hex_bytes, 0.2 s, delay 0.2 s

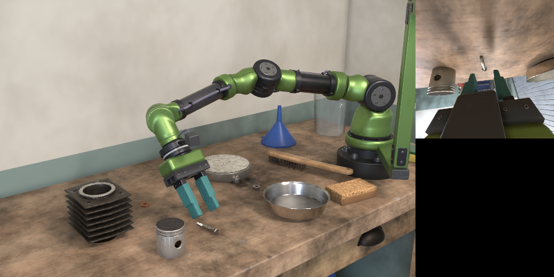R -16 460 941, 43 79 -44, 71 0 70, 40. Camera 509, -1 31 95, 100 2 0

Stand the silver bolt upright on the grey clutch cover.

80680183180E800815B36
